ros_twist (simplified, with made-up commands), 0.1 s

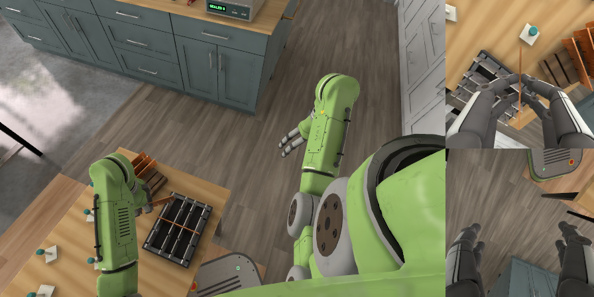R 384 -414 973, 0 0 -100, 19 98 0, 126, tips 18 -74 147, 18 74 147, -18 74 147, -18 -74 147. L 398 151 882, 1 0 -100, 100 -1 1, 0, tips 19 6 146, 18 -6 146, -18 -6 146, -18 7 146. Base. Camera 98 -23 1593, 51 -17 -84, -32 -95 0

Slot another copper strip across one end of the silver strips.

right_twist: {linear: {x: 0.000, y: 0.000, z: 0.000}, angular: {x: 0.00, y: 0.00, z: 0.00}}
right_gripper: {position: 0.126}
right_thumb: {thumb_x: 0.000, thumb_y: 0.000, thumb_z: 0.000}
right_index: {index_x: 0.000, index_y: 0.000, index_z: 0.000}
right_middle: {middle_x: 0.000, middle_y: 0.000, middle_z: 0.000}
right_ring: {ring_x: 0.000, ring_y: 0.000, ring_z: 0.000}
left_twist: {linear: {x: -0.216, y: -0.020, z: -0.008}, angular: {x: 0.01, y: -0.01, z: -1.09}}
left_gripper: {position: 0.000}
left_thumb: {thumb_x: 0.000, thumb_y: 0.000, thumb_z: 0.000}
left_index: {index_x: 0.000, index_y: 0.000, index_z: 0.000}
left_middle: {middle_x: 0.000, middle_y: 0.000, middle_z: 0.000}
left_ring: {ring_x: 0.000, ring_y: 0.000, ring_z: 0.000}
cmd_vel: {linear: {x: 0.000, y: 0.000}, angular: {z: 0.00}}
